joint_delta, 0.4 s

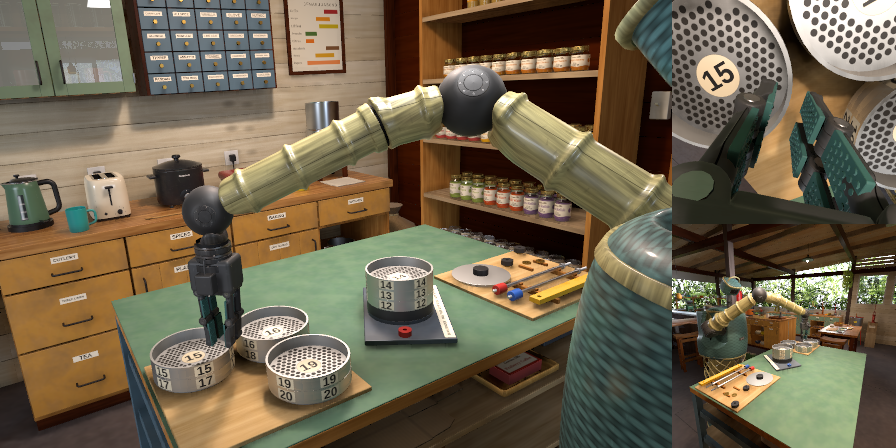R joints 127 -16 55 72 -37 -67 109, 688 351 99, 0 0 -100, -70 -71 0, 24. Torso joints 538. Camera -139 583 529, 83 -49 -27, -52 -85 -6

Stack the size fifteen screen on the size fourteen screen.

R487493483510497527502500
